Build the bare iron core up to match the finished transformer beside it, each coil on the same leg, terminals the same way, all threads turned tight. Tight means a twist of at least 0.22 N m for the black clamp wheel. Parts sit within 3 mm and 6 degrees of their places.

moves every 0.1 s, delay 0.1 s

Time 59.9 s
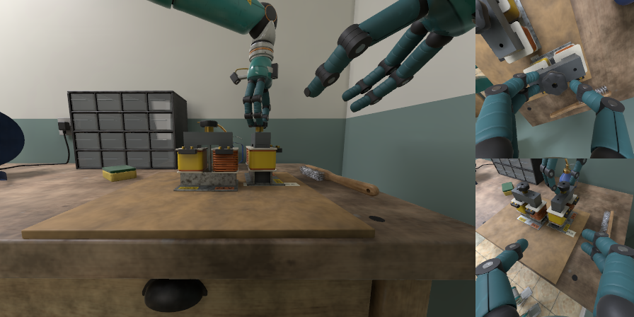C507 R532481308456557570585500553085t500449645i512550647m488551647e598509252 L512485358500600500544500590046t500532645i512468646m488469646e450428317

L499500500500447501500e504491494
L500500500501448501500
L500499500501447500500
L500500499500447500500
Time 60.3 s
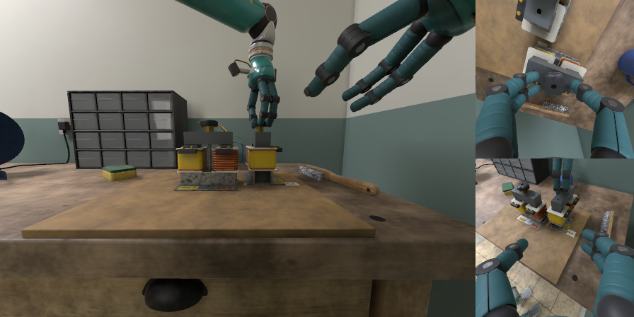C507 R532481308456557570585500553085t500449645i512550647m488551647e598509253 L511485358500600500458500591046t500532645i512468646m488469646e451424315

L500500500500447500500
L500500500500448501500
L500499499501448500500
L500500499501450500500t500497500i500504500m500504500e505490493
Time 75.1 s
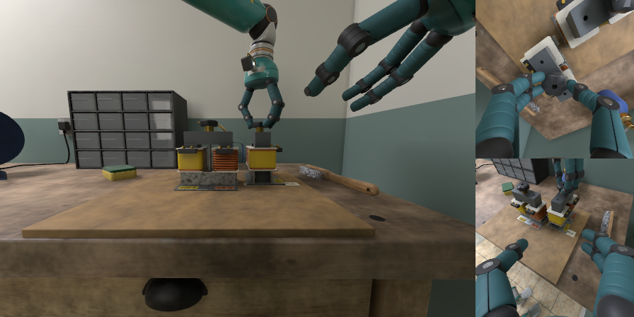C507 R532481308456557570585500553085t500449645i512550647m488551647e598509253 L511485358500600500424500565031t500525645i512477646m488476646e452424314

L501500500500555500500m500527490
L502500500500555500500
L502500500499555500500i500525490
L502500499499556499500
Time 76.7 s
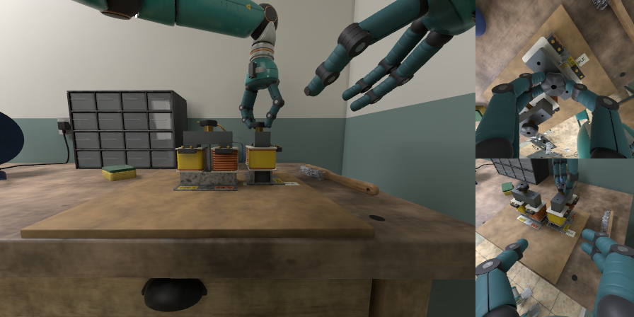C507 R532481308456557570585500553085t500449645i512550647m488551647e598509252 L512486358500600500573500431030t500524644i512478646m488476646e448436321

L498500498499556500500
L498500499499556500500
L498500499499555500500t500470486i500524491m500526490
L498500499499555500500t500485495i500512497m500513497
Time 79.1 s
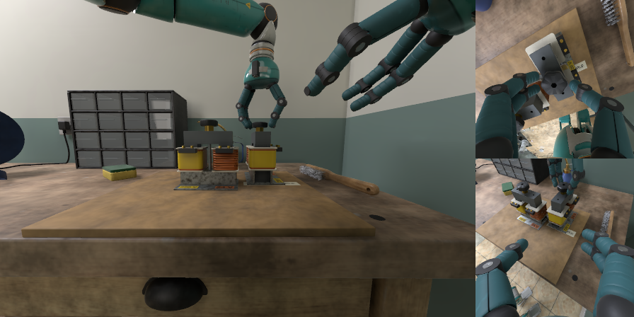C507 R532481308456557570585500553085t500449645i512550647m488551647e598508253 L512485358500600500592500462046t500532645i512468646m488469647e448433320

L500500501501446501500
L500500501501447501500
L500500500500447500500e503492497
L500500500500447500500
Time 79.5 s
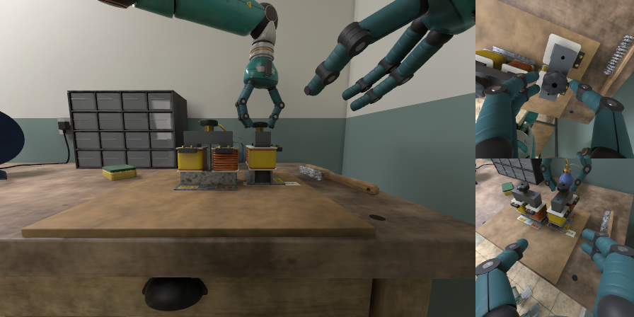C507 R532480308456557570585500553085t500449645i512550647m488551647e598508253 L512485358500600500592500540046t500532645i512468646m488469647e449432319

L500499500501447500500
L500501500501446501500
L500500500500446501500
L500500500500447500500
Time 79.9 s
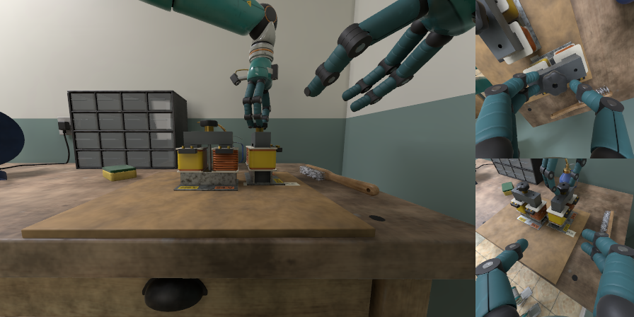C507 R532481308456557570585500553085t500449645i512550647m488551647e598509253 L512486358500600500545500589046t500532645i512468646m488469647e450429317

L499500500501447500500e502491495
L499499500501447500500
L500499500501447500500
L499500500500446500500
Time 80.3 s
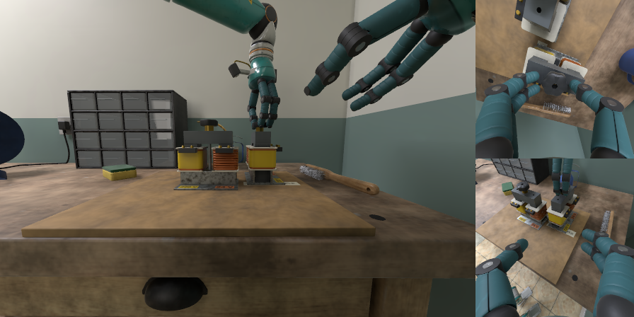C507 R532481308456557570585500553085t500449645i512550647m488551647e598508253 L512485358500600500467500594046t500532645i512468646m488469647e451425315

L500501500500448500500t500498500i500502500m500502500
L500500500500463501500t500495500i500505500m500505500
L500500499500482500500
Lt500495500i500505500m500505500
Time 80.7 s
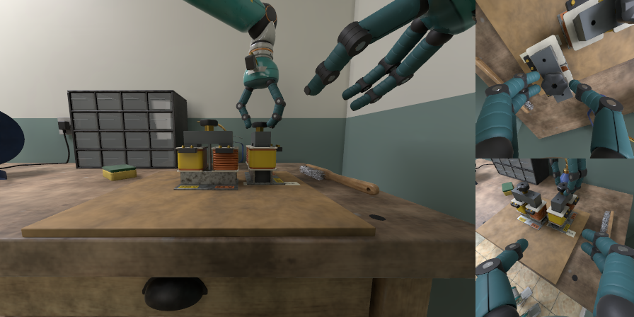C507 R532480308456557570585500553085t500449645i512550647m488551647e598508253 L511485358500600500409500542043t500530645i512470646m488470647e452423314

L500500500500501500500t500495500i500505500m500505500
L500500500500518500500t500501500i500505500m500505500e501499500
L501500500500539500500i500505500m500499500
L501500501499551500500i500505500m500499500
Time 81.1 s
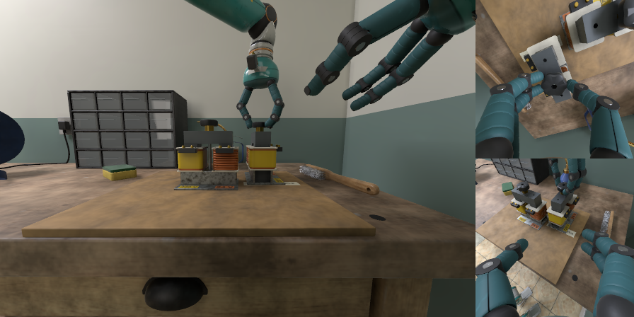C507 R532481308456557570585500553085t500449645i512550647m488551647e598508253 L511485358500600500412500547034t500527646i512475647m488475647e452423314

L500501501499553500500i500505500
L500500501500554500500t500489497i500507498m500508498
L499500500500554500500t500476492i500517494m500519494
L500500500499553499500t500467485i500526489m500527490
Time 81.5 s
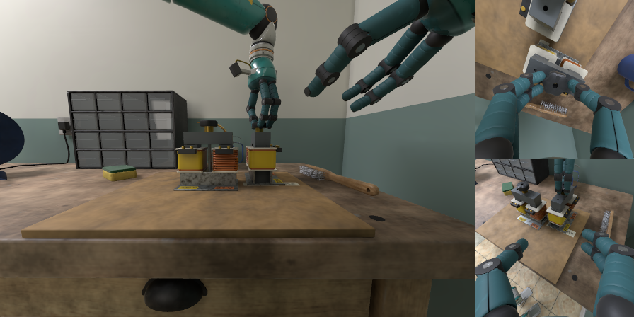C507 R532481308456557570585500553085t500449645i512550647m488551647e598509252 L512486358500600500470500595034t500528645i512478647m488476646e451426316

L500499500499553499500t500467485i500527488m500525490e498505503
L500499500500554500500t500471487i500525490m500522492
L501499499500554500500t500477491i500520492m500518494
L501499499500553499500
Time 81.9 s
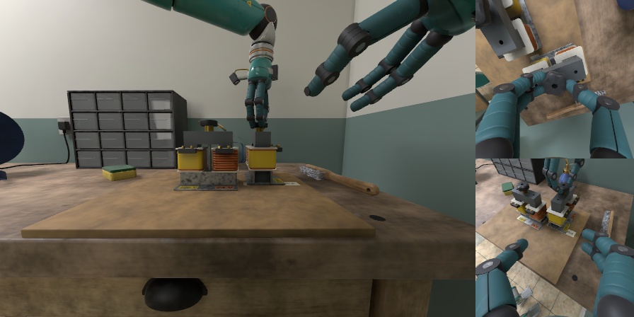C507 R532481308456557570585500553085t500449645i512550647m488551647e598509253 L512486358500600500538500592029t500525645i512479646m488478646e450429317

L501499499499553499500t500475490i500522492m500519493
L501499499499554500500m500520493e500505502
L501499499500554500500
L501499499500554499500t500472488i500524490m500522492
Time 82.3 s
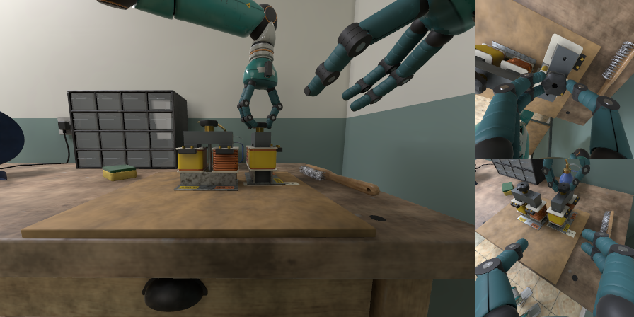C507 R532481308456557570585500553085t500449645i512550647m488551647e598509252 L512486358500600500596500527030t500525645i512478647m488478646e449432319

L500499498499553499500t500469486i500527489m500525490
L500499498499554500500t500468485i500528488m500526490e499503501
L500499498500553500500
L500499498500545499500
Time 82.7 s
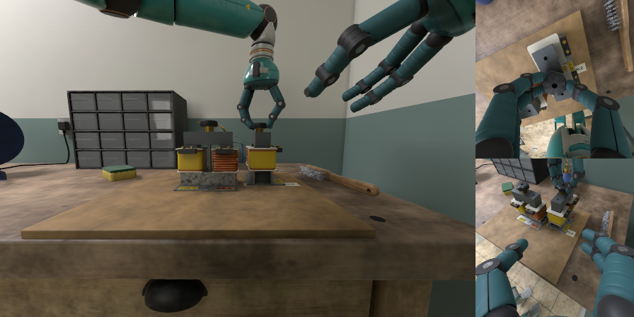C507 R532481308456557570585500553085t500449645i512550647m488551647e598509252 L512486358500600500591500459029t500525645i512478647m488478646e448435320

L500499498499535499500
L500499498499529500500
L500499498499528500500
L500499498499528500500
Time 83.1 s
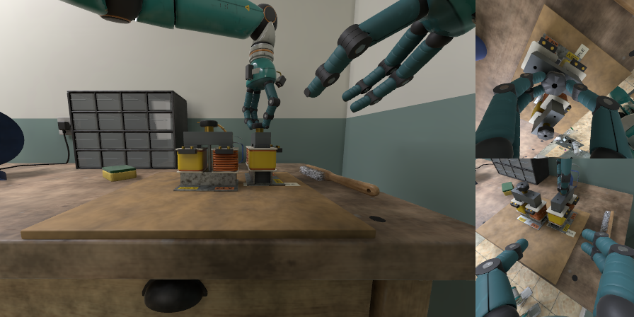C507 R532481308456557570585500553085t500449645i512550647m488551647e598509252 L512486358500600500550500414029t500525645i512478646m488478646e448437321

L500499498499528500500
L500499498500528500500
L500499498499527500500
L499499499499519500500e500498499
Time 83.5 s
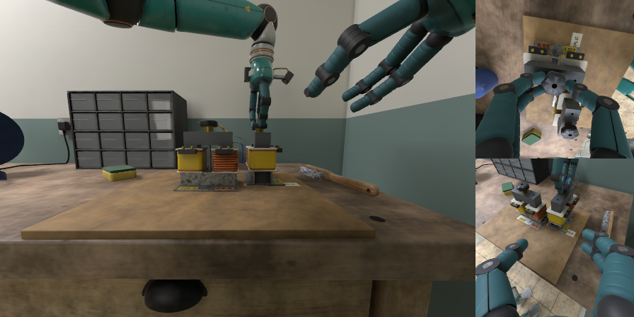C507 R532481308456557570585500553085t500449645i512550647m488551647e598509252 L512486358500600501506501400029t500525644i512478647m488478646e448438321

hold
hold
hold
L500499498499507500500
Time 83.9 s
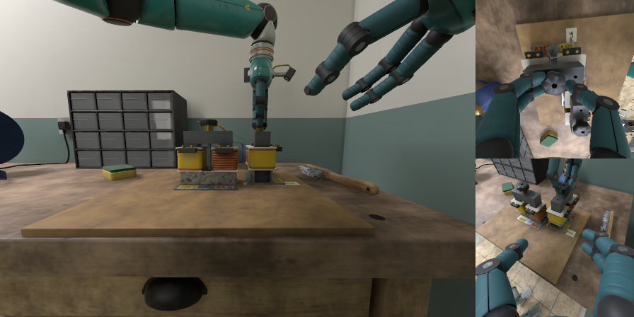C507 R532480308456557570585500553085t500449645i512550647m488551647e598508253 L512485358500600501489501401029t500525645i512478647m488478646e448437321

L500499498499515500500
L499499499499518500500
L499499498499517500500
L499499498500510500500
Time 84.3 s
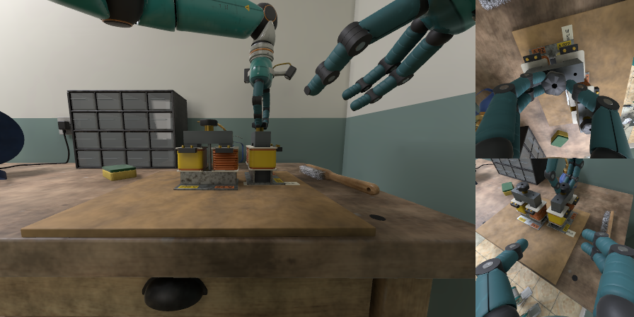C507 R532480308456557570585500553085t500449645i512550647m488551647e598508253 L512485358500600500472500404029t500525645i512478647m488478646e448438321

L499499499500504500500
hold
hold
L499499499499508500500
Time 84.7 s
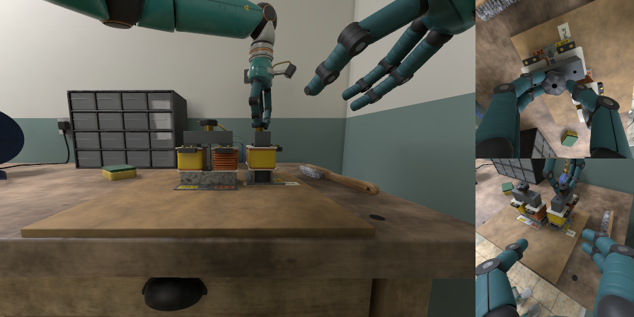C507 R532480308456557570585500553085t500449645i512550647m488551647e598508253 L512485358500600501464501407029t500525645i512478647m488478646e447438322

L499499499499515500500
L499499499499518500500
L499499499499517501500
L499499499500511501500
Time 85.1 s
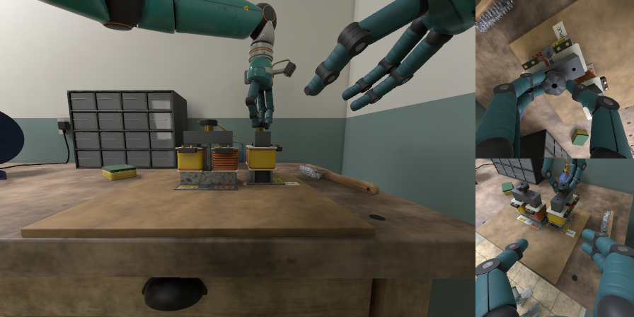C507 R532481308456557570585500553085t500449645i512550647m488551647e598508253 L512485358501600500449501414029t500525645i512478647m488478646e447439322

hold
L499499498499502500500
hold
L499499499499503500500
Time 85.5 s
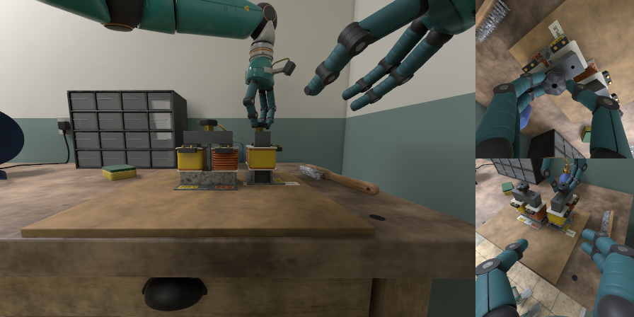C507 R532480308456557570585500553085t500449645i512550647m488551647e598508253 L512485358500600501442501419029t500525645i512478647m488478646e447439322

L499499499500509500500
L499499499500515500500
L499499499499518500500
L499499499499518501500
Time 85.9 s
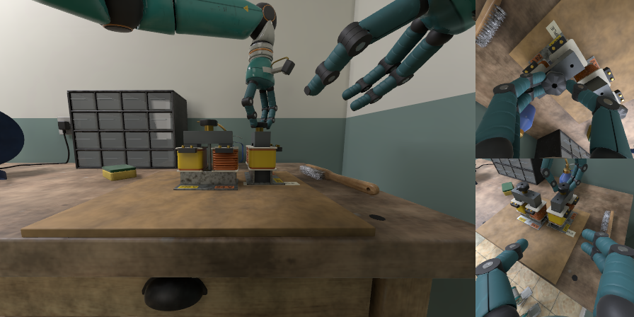C507 R532480308456557570585500553085t500449645i512550647m488551647e598508253 L512485358501600501433501425029t500525645i512478647m488478646e447439322

L499499499499512501500
hold
hold
Lt500475490i500522491m500520492
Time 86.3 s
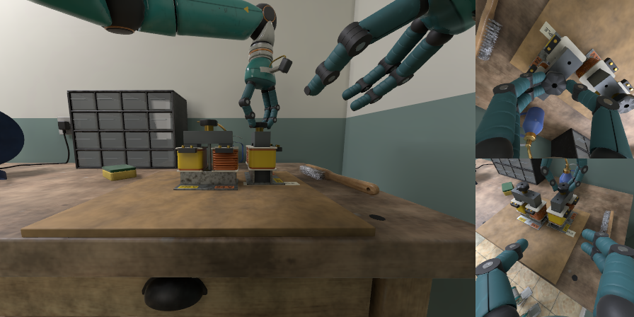C507 R532480308456557570585500553085t500449645i512550647m488551647e598508253 L511485358500600500423500436030t500525645i512477647m488478646e447440322

Lt500491498i500508498m500507498
Lt500501500i500499500m500499500
Lt500502500i500498500m500498500
L500499498500502500500t500503500i500498500m500497500
Lt500504500i500498500m500496500
Lt500506500i500493499m500493500
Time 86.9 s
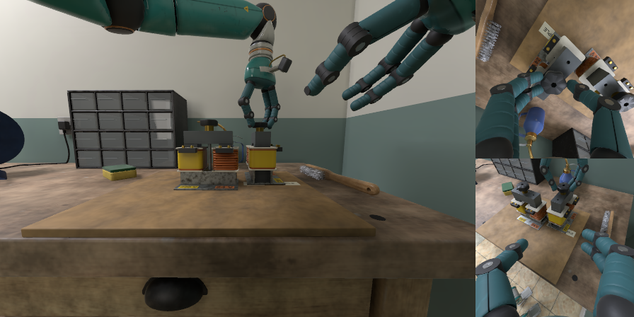C507 R532481308456557570585500553085t500449645i512550647m488551647e598508253 L511485358500600500422500437036t500527645i512474647m488475646e447440322

Lt500504500i500494499m500493500
Li500496500m500496500
Li500499500m500499500
L500500500500496500500
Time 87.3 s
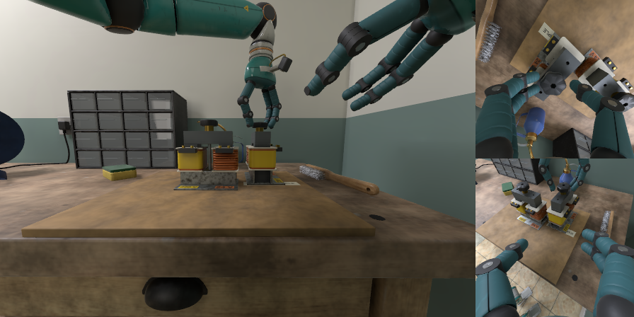C507 R532481308456557570585500553085t500449645i512550647m488551647e598508253 L511485357500600500422500438047t500532645i512469646m488468647e447440322

L500500500500478500500
L500501500501459501500e501494498
L500501500501450501500
L501500500500449500500
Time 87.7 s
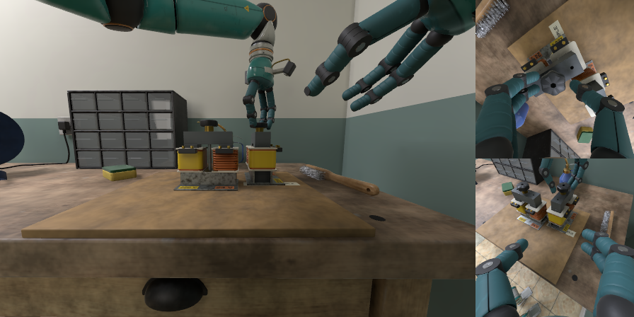C507 R532481308456557570585500553085t500449645i512550647m488551647e598509253 L511486357500600500445500416047t500532645i512468647m488468647e448439322

L500501500500448500500
L501500500501448500500
L501500500501448501500e501492496
L500500500500448501500
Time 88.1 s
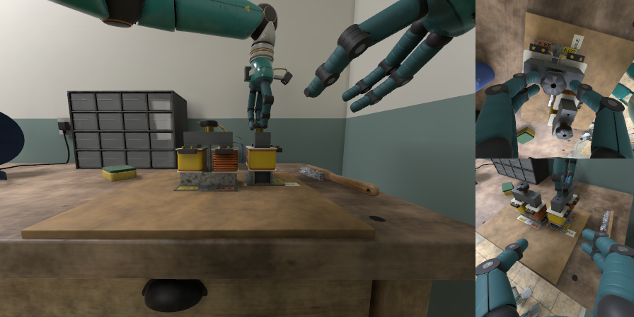C507 R532481308456557570585500553085t500449645i512550647m488551647e598509252 L512486357500600500528500404047t500532645i512468647m488468647e448438321

L500499500500448500500
L500500501501451500500t500497500i500504500m500504500
L500500501501468500500t500496500i500505500m500505500
L500500500500486500500i500505500m500505500
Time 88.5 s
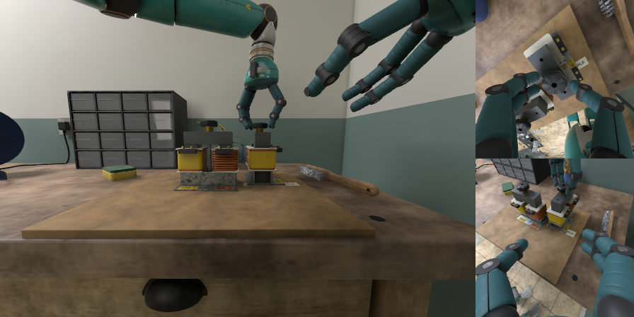C507 R532481308456557570585500553085t500449645i512550647m488551647e598509252 L512486358500600500585500447044t500531645i512470647m488470647e448435320

Lt500496500i500505500m500505500
L500500500500499500500t500496500i500505500m500505500
Lt500496500i500505500m500505500
Lt500501500i500499500m500505500
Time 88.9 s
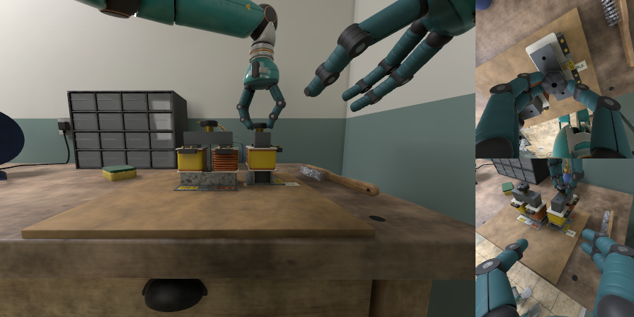C507 R532481308456557570585500553085t500449645i512550647m488551647e598509252 L512486358500600500588500453034t500527645i512475647m488476647e448435320

Lt500495499i500505499m500504499
L501500500500502500500t500481493i500515495m500514495
L501500500500510500500t500469487i500525491m500523491
L500500500500518500500t500467484i500527489m500525489
L500500500500522500500i500528489m500526489
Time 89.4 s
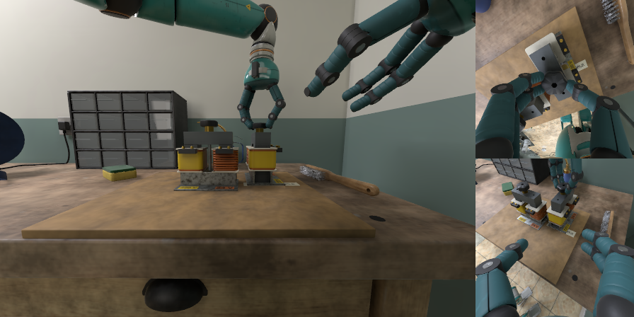C507 R532481308456557570585500553085t500449645i512550647m488551647e598509252 L512486358500600500585500448030t500525645i512476646m488478646e448435320

L500499500500524500500t500468485m500525490
L501499501500525500500
L501499501500523499500
L502499502500515499500e500498499
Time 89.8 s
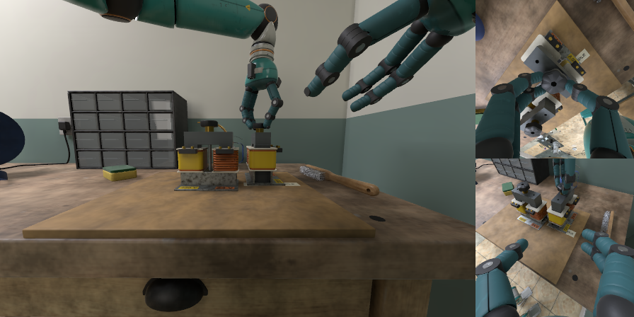C507 R532481308456557570585500553085t500449645i512550647m488551647e598509253 L511486357499600500564501423028t500524644i512475646m488480646e448436321

Li500530488m500519492
hold
hold
L504499502500509499500
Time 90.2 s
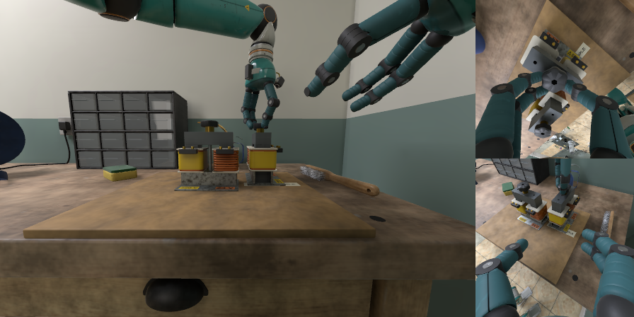C507 R532481308456557570585500553085t500449645i512550647m488551647e599509253 L511486357499600500554500416027t500523644i512475646m488483645e448436321

L504499502500516499500
L504499501500519499500
L504499501500518500500
L504499500500512500500i500532487m500516493
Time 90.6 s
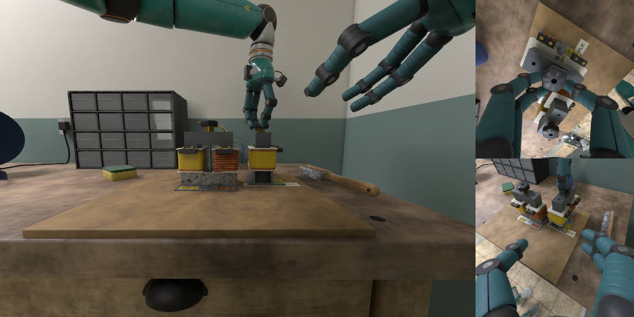C507 R532481308456557570585500553085t500449645i512550647m488551647e599509252 L511486357499600500542500409026t500523644i512475646m488484645e448436321

hold
L505499500i500533487m500512495
hold
Lt500478490i500526491m500508496
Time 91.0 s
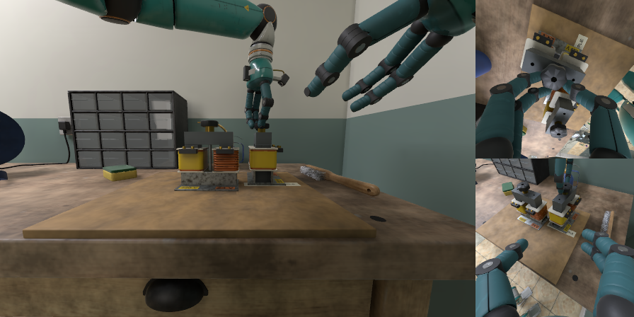C507 R532481308456557570585500553085t500449645i512550647m488551647e599509252 L510486357499600501530501405023t500521644i512474647m488487644e448437321

Lt500492498i500509498m500503499
Lt500501500i500499500m500499500
L505499500499501499500t500502500i500498500m500498500
Lt500503500i500498500m500498500
Lt500504500i500497500m500497500
Lt500512501i500491500m500482501
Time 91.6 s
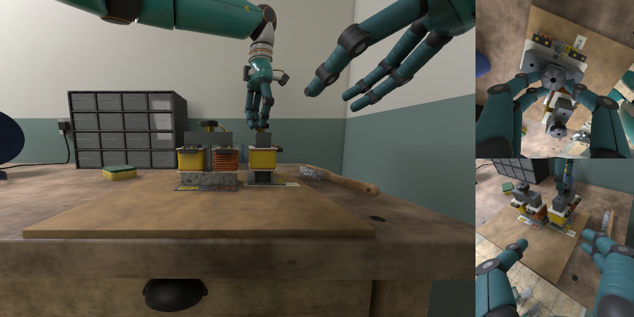C507 R532481308456557570585500553085t500449645i512550647m488551647e599509252 L511486357499600500530500405029t500524644i512471647m488485645e448437321

Lt500510501m500478501
Li500496500m500478501
Li500501499m500490500
Lm500500501
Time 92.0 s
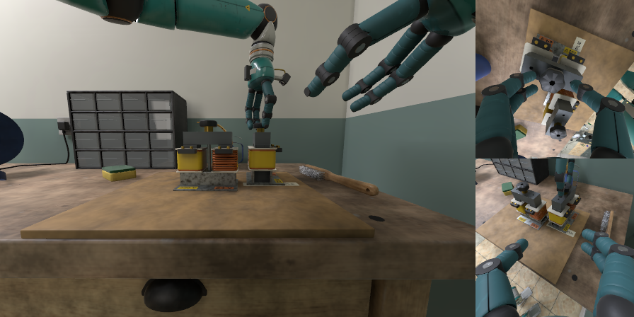C507 R532481308456557570585500553085t500449645i512550647m488551647e598509252 L512486357500600500529500404054t500534645i512464647m488463646e448437321

Li500502500m500504500
hold
Lm500502500
L500498500
L499494502501500499500
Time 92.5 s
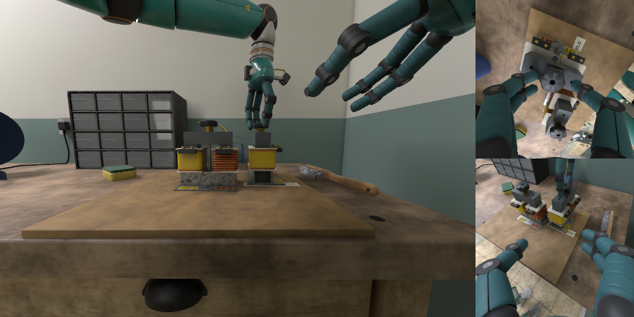C507 R532481308456557570585500553085t500449645i512550647m488551647e598509252 L512486357500600500530500404052t500535645i512466647m488465646e448437321

L498489505503500498500
L490481511505500497500
L481474517508500496500t500505500i500496500m500496500
L471470520509499495500t500510500i500491500m500491500
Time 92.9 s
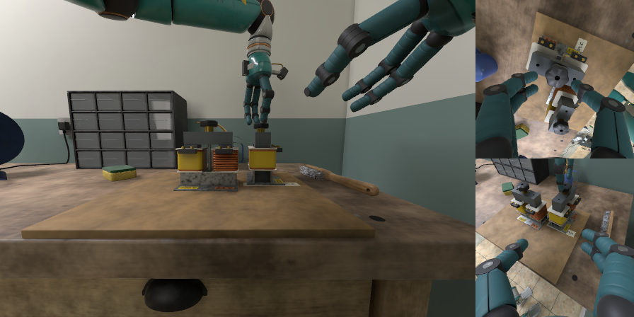C507 R532481308456557570585500553085t500449645i512550647m488551647e598509252 L510481360502600504530503405051t500535645i512466647m488466647e446435320

L465470519510499494500t500509500
L464472515509500495500
L467476511508500496500
L477481508505500497500e479492492
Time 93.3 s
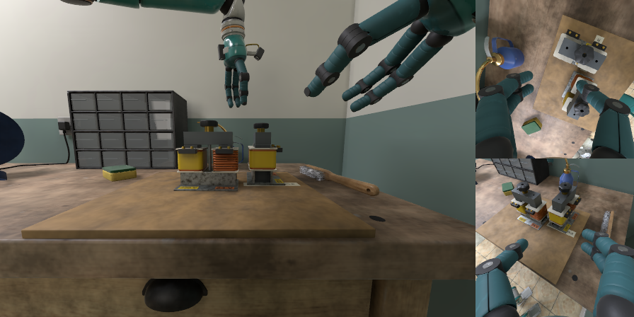C507 R532481308456557570585500553085t500449645i512550647m488551647e598509252 L496468368510598518531514406068t500543645i512458647m488458647e431431318

L487487506e492494495
L495494503
hold
hold
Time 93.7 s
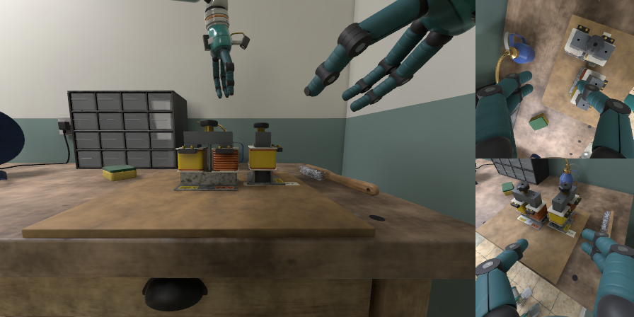C507 R532481308456557570585500553085t500449645i512550647m488551647e598509253 L489462371513597522531517407070t500544645i512457647m488457647e426429316

hold
hold
hold
hold
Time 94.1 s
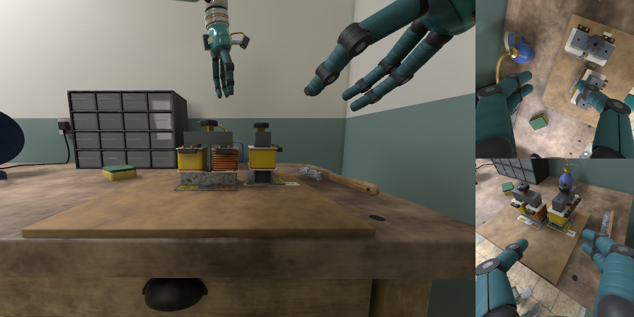C507 R532481308456557570585500553085t500449645i512550647m488551647e598509253 L489462371513597522531517407070t500544645i512457647m488457647e426429316

hold
hold
hold
hold
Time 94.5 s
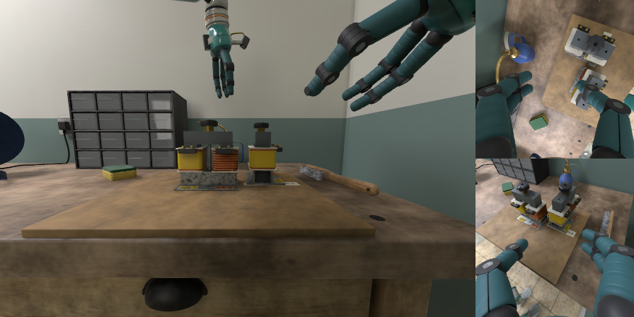C507 R532481308456557570585500553085t500449645i512550647m488551647e598509253 L489462371512597522531517407070t500544645i512457647m488457647e426429316

done
